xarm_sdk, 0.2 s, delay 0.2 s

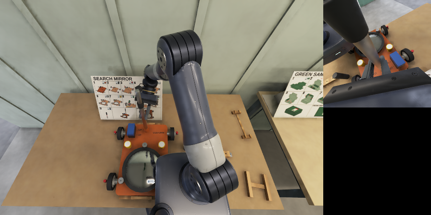R 348 246 220, -74 20 -64, 27 96 0, 21. Base. Head 0 57. Camera 10 153 827, 54 0 -84, 0 -100 0
arm.set_servo_cartesian([348.3, 246.0, 219.8, -180.0, -50.4, 164.6])
arm.set_gripper_position(159)
base.move(0.0, 0.0, 0.0)
head.move(0.0, 57.0)

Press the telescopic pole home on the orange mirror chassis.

arm.set_servo_cartesian([348.6, 246.4, 220.1, -179.9, -50.4, 164.6])
arm.set_gripper_position(344)
base.move(0.2, 0.0, 0.0)
